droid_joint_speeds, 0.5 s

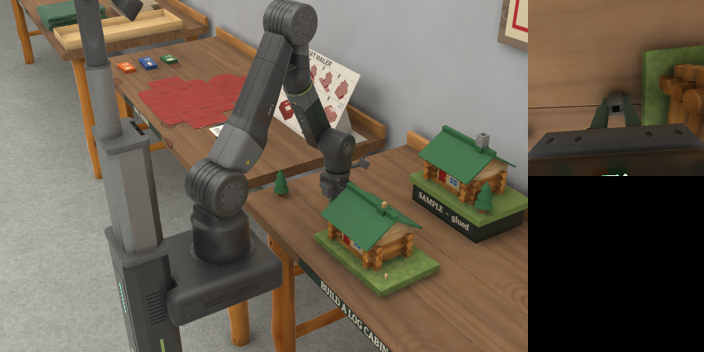R joints -14 44 111 0 25 12, 433 29 21, 0 0 -100, 4 -100 0, 23. Torso joints 488. Base. Camera -432 -1228 1036, 39 77 -50, 88 -47 -4

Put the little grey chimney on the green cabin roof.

[0.00, -0.40, -0.04, 0.00, 0.44, 0.00, 1.00, 0.000, 0.000, 0.000, 0.000]
